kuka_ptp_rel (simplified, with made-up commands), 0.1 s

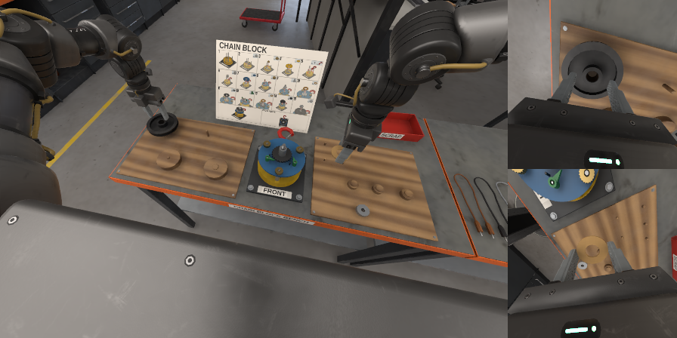R joints 114 25 -113 115 -70 14 -80, 475 -177 170, 0 -1 -100, 98 -20 0, 55. L joints 100 41 -128 59 -67 22 -72, 599 507 75, 0 0 -100, -3 -100 0, 58. Torso joints 796. Base. Camera 117 13 588, 51 10 -86, 19 -98 0

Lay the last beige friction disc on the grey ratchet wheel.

R: PTP_REL {A1 0.26, A2 -3.04, A3 0.63, A4 -1.95, A5 0.27, A6 1.17, A7 1.35}
R: GRIP(42.6)
L: PTP_REL {A1 -0.02, A2 -0.09, A3 -0.02, A4 -0.10, A5 -0.02, A6 0.05, A7 -0.01}
